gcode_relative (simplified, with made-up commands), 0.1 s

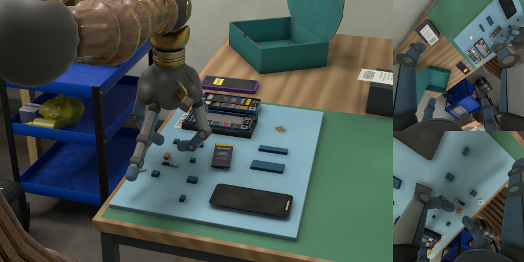R 529 -53 49, 0 1 -100, -97 25 0, 31, tips 0 -25 163, 143 0 160, 0 25 163, -146 0 157. L 738 283 450, 0 0 -100, 0 -100 0, 195, tips 0 110 179, 110 0 179, 0 -110 179, -110 0 179. Camera 793 -1040 629, -19 86 -47, 98 22 1

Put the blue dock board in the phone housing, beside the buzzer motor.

T1 G91 G1 X0.4 Y-1.9 Z-0.1 A0.0 B0.0 C-0.3 S30.7
T1 M100 (index) 1.2 0.0 -0.1
